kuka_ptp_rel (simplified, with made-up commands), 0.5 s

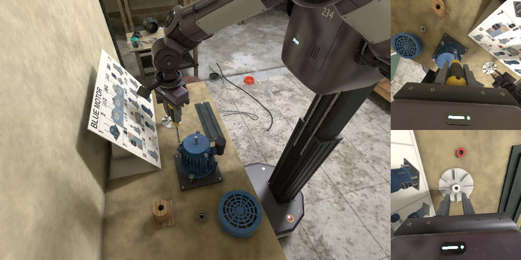R joints 77 37 -121 60 -51 9 30, 537 -335 85, 0 0 -100, -100 0 0, 26. L joints 125 -4 -138 82 -42 40 -153, 541 -2 360, 2 0 -100, 48 -88 1, 33. Torso joints 912. Base. Camera 570 475 821, -13 -65 -75, -97 23 -3

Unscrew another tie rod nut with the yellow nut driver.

R: PTP_REL {A1 0.06, A2 0.00, A3 0.00, A4 0.01, A5 -0.06, A6 0.03, A7 0.00}
L: PTP_REL {A1 -5.39, A2 3.49, A3 8.81, A4 -2.60, A5 -13.49, A6 -4.90, A7 29.19}
L: GRIP(0.0)
